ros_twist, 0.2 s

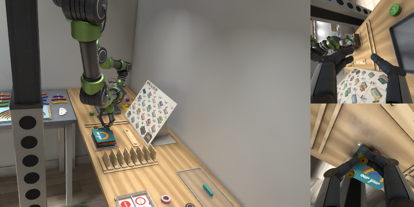R 287 188 873, 1 -1 -100, 67 -74 1, 14, tips 0 -16 144, 12 14 146, -12 16 146. L 399 434 950, -52 -69 -50, 24 45 -86, 40, tips 0 29 146, 12 -28 147, -12 -28 147. Base. Camera -83 -1160 1629, 41 82 -39, 91 -40 12

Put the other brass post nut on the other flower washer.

right_twist: {linear: {x: 0.004, y: 0.000, z: 0.000}, angular: {x: 0.00, y: 0.01, z: -1.68}}
right_gripper: {position: 0.000}
right_thumb: {thumb_x: 0.000, thumb_y: 0.000, thumb_z: 0.000}
right_index: {index_x: 0.000, index_y: 0.000, index_z: 0.000}
right_middle: {middle_x: 0.000, middle_y: 0.000, middle_z: 0.000}
left_twist: {linear: {x: 0.000, y: 0.000, z: 0.000}, angular: {x: 0.00, y: 0.00, z: 0.00}}
left_gripper: {position: 0.040}
left_thumb: {thumb_x: 0.000, thumb_y: 0.000, thumb_z: 0.000}
left_index: {index_x: 0.000, index_y: 0.000, index_z: 0.000}
left_middle: {middle_x: 0.000, middle_y: 0.000, middle_z: 0.000}
cmd_vel: {linear: {x: 0.000, y: 0.000}, angular: {z: 0.00}}
